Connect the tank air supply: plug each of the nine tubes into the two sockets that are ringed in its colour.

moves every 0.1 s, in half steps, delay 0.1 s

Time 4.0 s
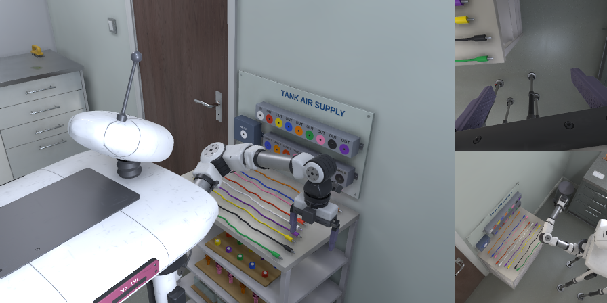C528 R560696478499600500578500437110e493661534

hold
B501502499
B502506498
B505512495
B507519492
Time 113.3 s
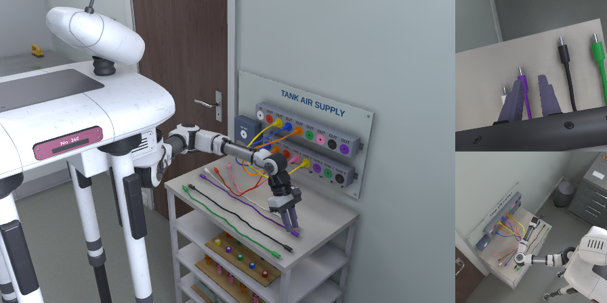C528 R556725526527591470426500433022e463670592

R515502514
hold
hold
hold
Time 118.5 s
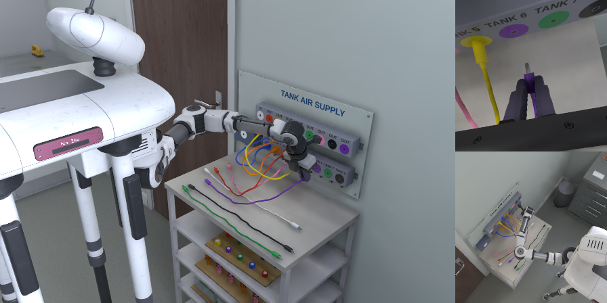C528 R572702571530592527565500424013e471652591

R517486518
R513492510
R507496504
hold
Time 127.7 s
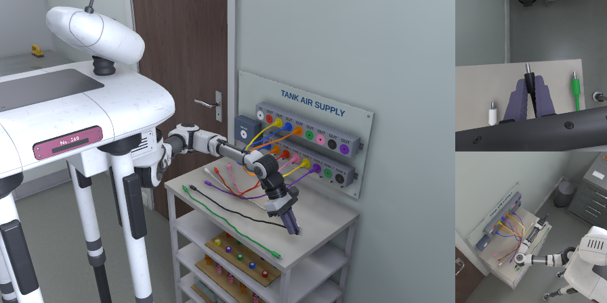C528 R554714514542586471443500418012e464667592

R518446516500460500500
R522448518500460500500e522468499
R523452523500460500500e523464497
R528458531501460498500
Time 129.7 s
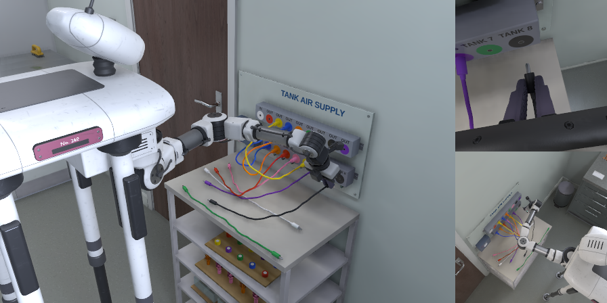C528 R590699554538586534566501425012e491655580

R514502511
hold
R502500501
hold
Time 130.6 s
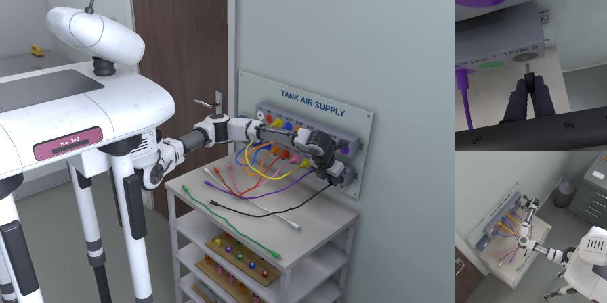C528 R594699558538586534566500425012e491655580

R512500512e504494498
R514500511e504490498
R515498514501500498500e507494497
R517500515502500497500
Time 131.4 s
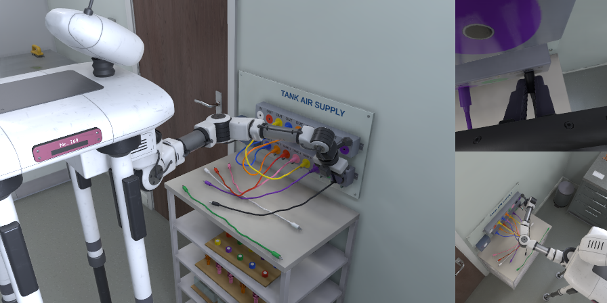C528 R597699561538586533566500425012e493655578

R520500517504500493500
hold
hold
R513500513503502495500
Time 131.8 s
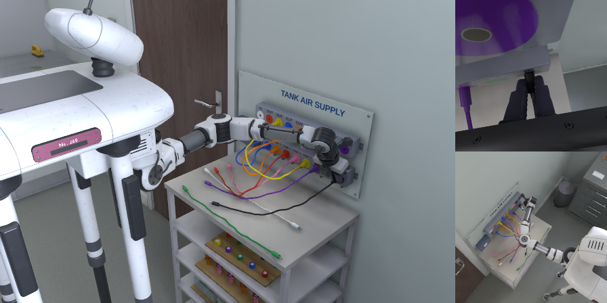C528 R597699561537587534567501425012e494654578

R508500507500502496500
R503500502499502497500
R498500499498500499500
R497500498
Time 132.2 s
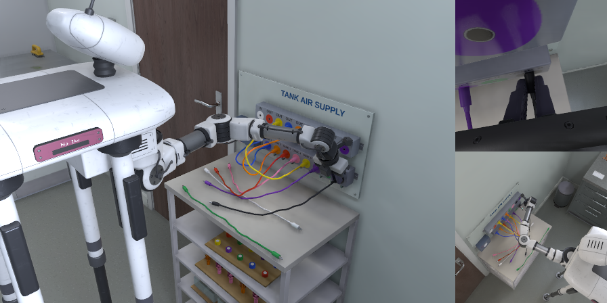C528 R597699561538587533566500425013e493655578

hold
hold
R497500498499500502510
hold
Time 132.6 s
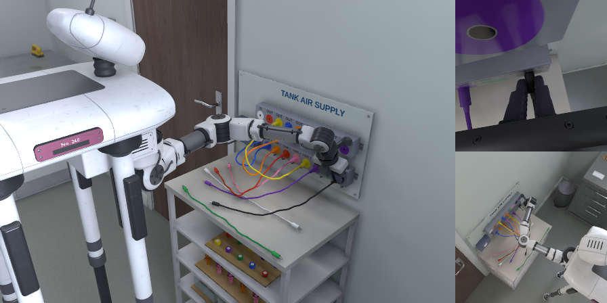C528 R597699561538586533566499425012e493655579

hold
hold
hold
hold
R496490495
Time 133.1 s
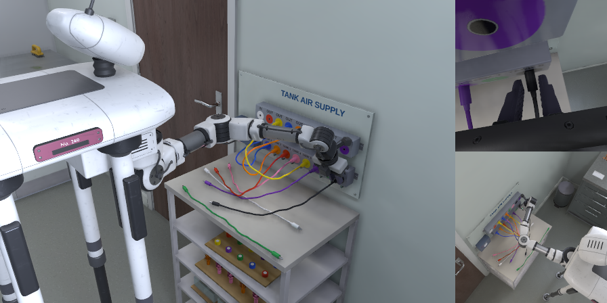C528 R597699561537587533566499425022e493655579

R488474488
R473466475500506500500e484478511
R458470461502516501500
R450484451502528501500
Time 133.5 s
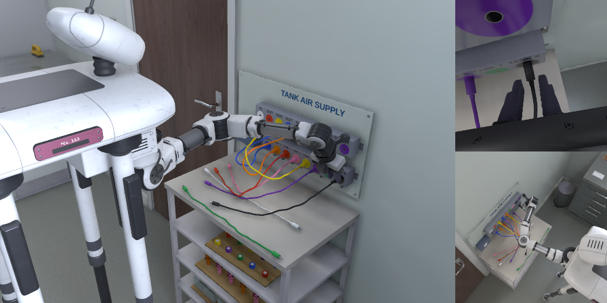C528 R592693556539587531562500422022e490651581

R449502448500536500500
R453516451500538500500e458514526
R456522453500538500500e461512523
R457524455500540500500
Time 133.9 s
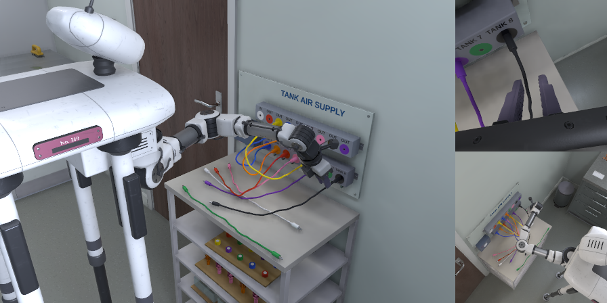C528 R581695545546586520539500408022e481654586

R455526454500540500500
R455526454500538500500
R455526454500538500500e467518513
R456526453500540500500e468516511
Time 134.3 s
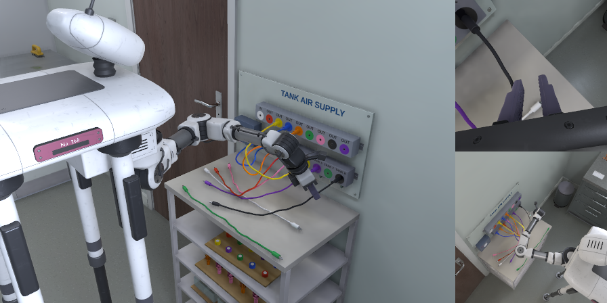C528 R572700535551586506511500401022e473659590

R455526454500540500500e469520509
R455526454499538502500e472520509
R455526454499538502500e472518509
R453526453500540500500e473516507
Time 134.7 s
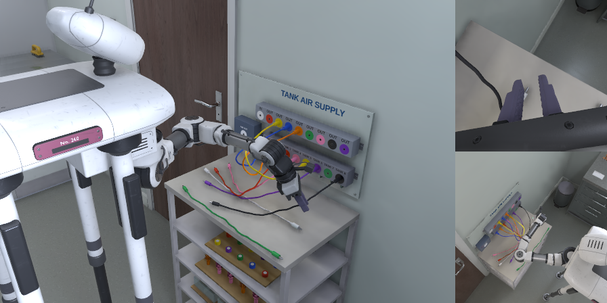C528 R563705527550586493486500401022e468662591

R453526453500540500500e472514509
R453526453500538500500
R455526454500538500500
R452526455500540500500
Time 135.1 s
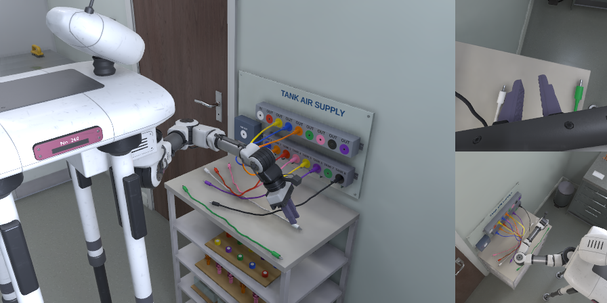C528 R552711515546586478455501411022e462666593

R452528455500540500500
R456530457500536500500
R458532458499534502500e493510500
R463532464499526502500
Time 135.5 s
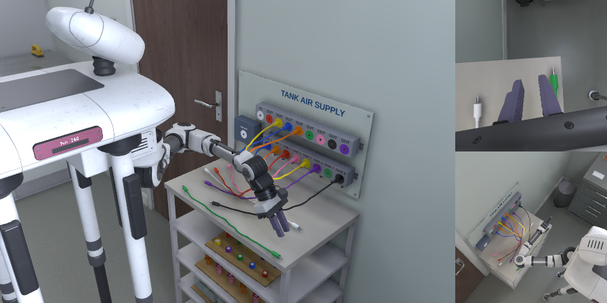C528 R544716507539586467435501424022e459669593

R472532474500516500500
R482530484500508500500
R492528493
R498520499
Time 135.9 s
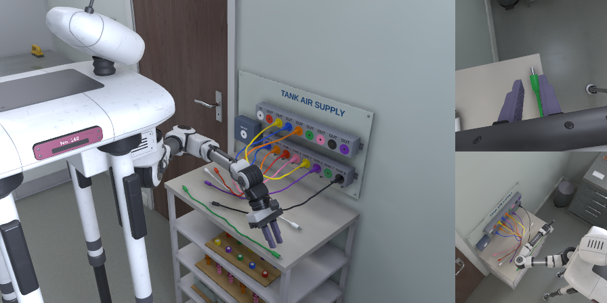C528 R538723502535586463427500432022e458672592

hold
hold
R500500500
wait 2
R499512497
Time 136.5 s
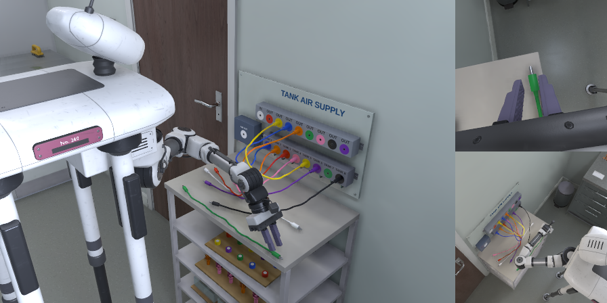C528 R538725502535586463427500432022e458673592

R499524497500498500500
R499528497
R501526498
R500520500
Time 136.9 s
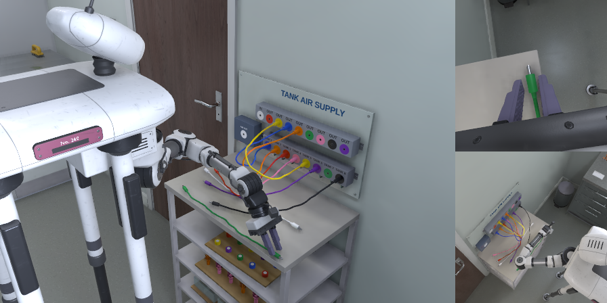C528 R538729502536586463428500431022e458676592

R500514500
R500508500
hold
hold
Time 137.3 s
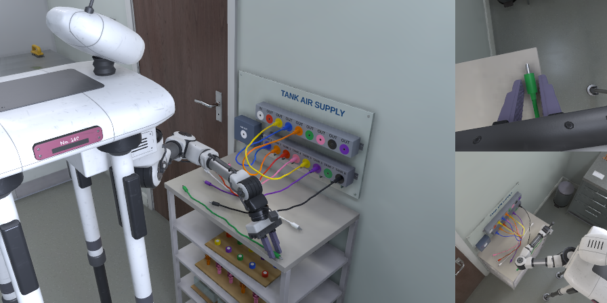C528 R538732502536586463428500431022e458678591

R500502500500500500478
hold
hold
hold
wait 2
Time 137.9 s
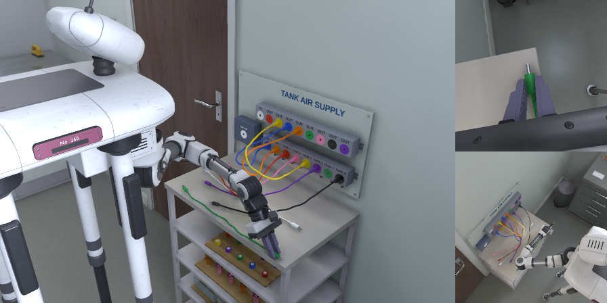C528 R538732501536586463428500431013e458678591

R504492505
R513476510e510476503
R518456516500494500500
R523440521500484500500
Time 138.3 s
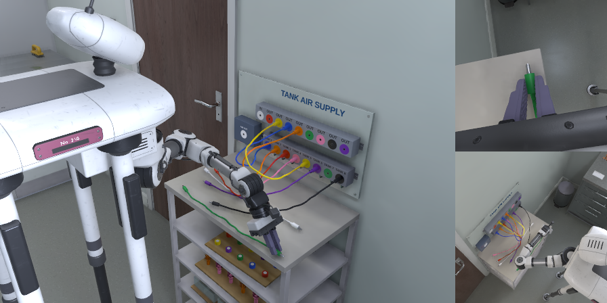C528 R540729503536586463428500431013e458676592

R524436519500474500500
R522440518500468500500
R520446514500464500500
R520446514500462500500
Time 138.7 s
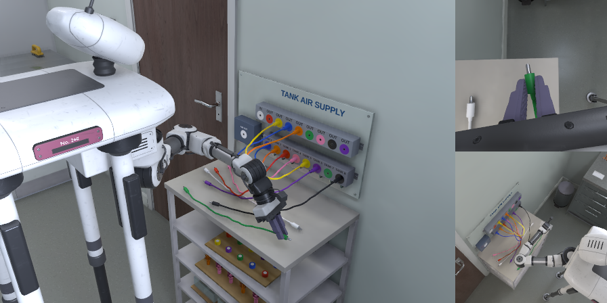C528 R544716507542586471443500418013e460671592

R520446517500462500500e524472498
R523448521501462498500e524470498
R525450524501462498500e525470497
R528454531498462499500e521470496
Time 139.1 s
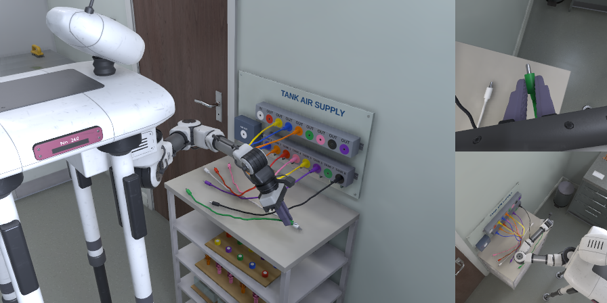C528 R550703512549586486471501404013e467664592

R531460537498462499500
R531468545500462500500
R533476550500464500500
R531484556500464500500
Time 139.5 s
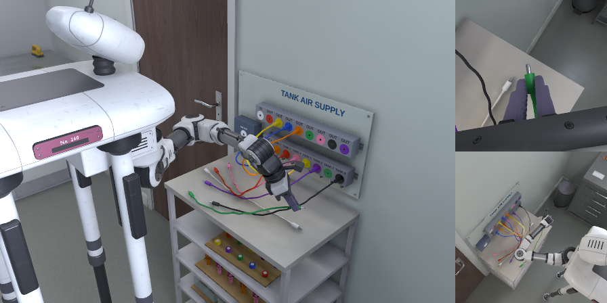C528 R555697519551586498496500400013e469660591

R533492562501462498500e509486496
R533500565501462498500e509488496
R535504566500462500500e508494498
R534504567500462500500e512498496
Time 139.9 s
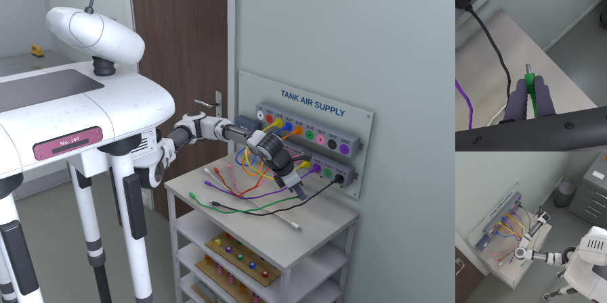C528 R563696533550586512523500403013e471657591

R537504571500462500500e512498496
R537506574500462500500e516500493
R540504573501464498500e520498491
R540506569501468498500e522494490
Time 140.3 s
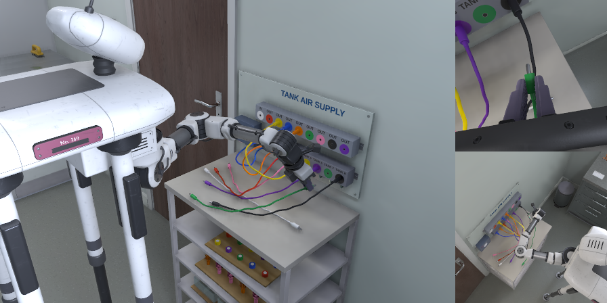C528 R572697550544586527552500414013e475657589

R540504561501472498500
R538504553500478500500
R536502545500484500500
R532506536500490500500
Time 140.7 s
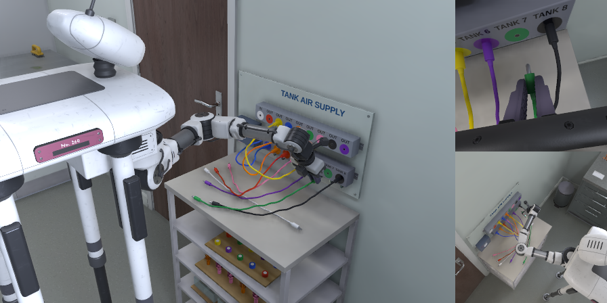C528 R580698562539586534565500424013e479657587

R526504527
R521504520
R514502511
hold
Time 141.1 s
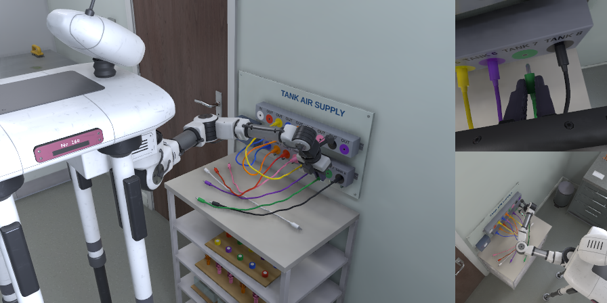C528 R585699566538586535567500426013e482658586

hold
hold
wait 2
R503498507500498500500
R507498511500496500500
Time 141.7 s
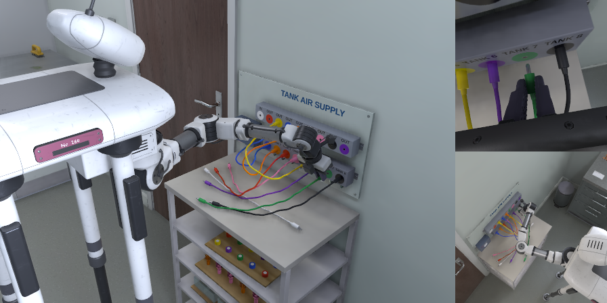C528 R585699566538586535567500426013e482658586

R510500511
R510500511
R512500512501500498500
R515500514
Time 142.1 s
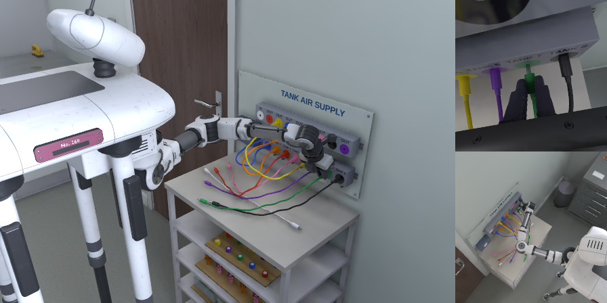C528 R587699568538586535568500427013e483658585

R517498518504500498500
R517498518505500496500
R517498518
R517498515
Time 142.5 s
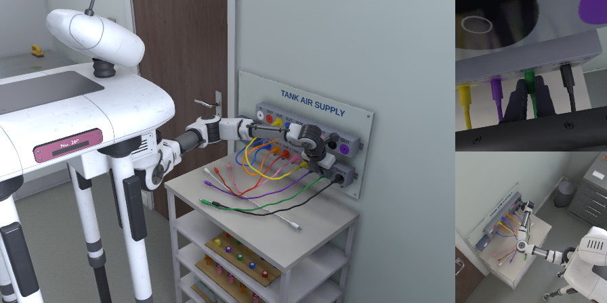C528 R589699571538585536568501426013e484658584

R517498518504500493500
R519498519
hold
hold
R513498513504500493500
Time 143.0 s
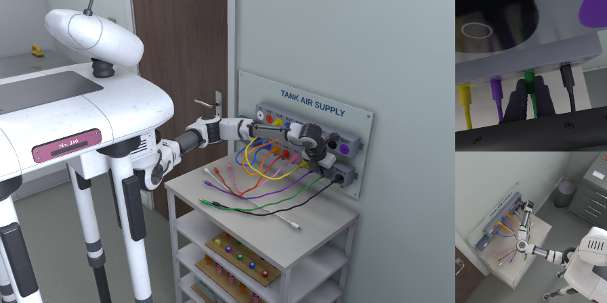C528 R589699571538586535568501426013e484658584

R507498509503500495500
R502498504502500497500e496494502
R498498499501498498500e496492502
R497498498
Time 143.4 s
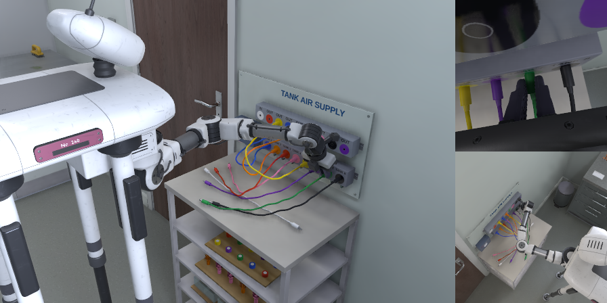C528 R589699571538586535568500426013e484658584

R498498499500500500500
hold
hold
R497498498500500500510
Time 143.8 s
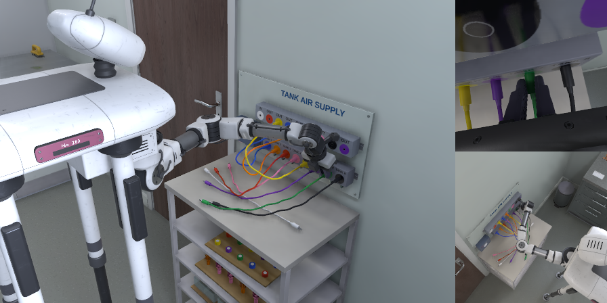C528 R589699571538586535568500427013e484658584

hold
hold
hold
R498498499
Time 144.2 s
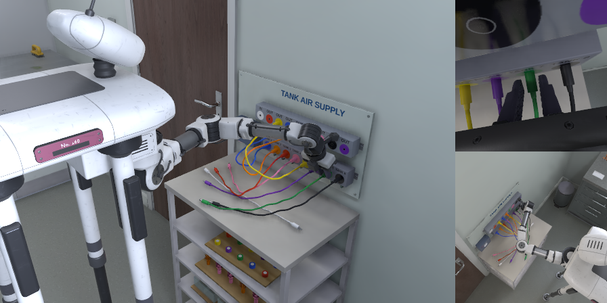C528 R589699570538586535568500427023e484657585

R492486493
R482468484500498500500
R463458473500490500500
R445460464500482500500e490476505
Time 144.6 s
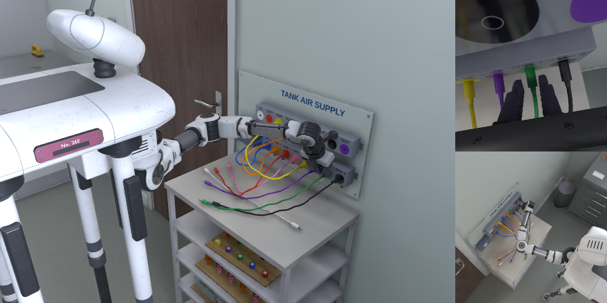C528 R587696569538586535568500427023e483656585

R430470460500472500500e490480505
R423482458500466500500e493482503
R418494458500462500500e492458502
R418498458500460500500e492426498
